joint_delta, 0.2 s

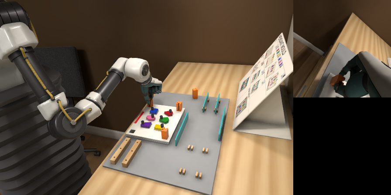R joints -3 27 115 32 -72 -6, 423 -302 60, 0 0 -100, 95 31 0, 7, tips 16 30 125, 16 60 126, 6 45 63, -10 43 56, -22 42 51. Torso joints 440. Base. Camera -185 -914 559, 60 63 -49, 68 -73 -10

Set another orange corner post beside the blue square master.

R500498498499501499493t500501500i500499500m500499500r500500500l501499500 B500500500
